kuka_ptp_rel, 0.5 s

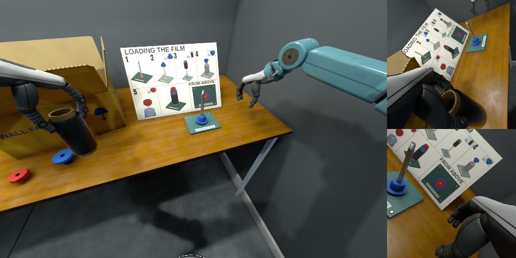R joints 112 30 -91 66 93 -58 4, 698 -152 102, 0 0 -100, 84 54 0, 50, tips 15 14 125, 21 79 125, 4 80 126. L joints 132 86 -81 127 101 -90 31, 403 334 197, -11 -1 -99, -96 25 11, 50, tips 15 -14 124, 22 -79 125, 4 -79 126. Torso joints 187. Base. Camera 204 10 393, 71 8 -69, 12 -99 0

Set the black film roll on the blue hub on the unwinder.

R: PTP_REL {A1 -0.06, A2 0.01, A3 -0.02, A4 0.02, A5 -0.02, A6 0.05, A7 0.01}
R: GRIP(50.3)
L: PTP_REL {A1 2.25, A2 -22.77, A3 -5.31, A4 -11.51, A5 -4.18, A6 4.34, A7 11.29}
L: GRIP(35.3)
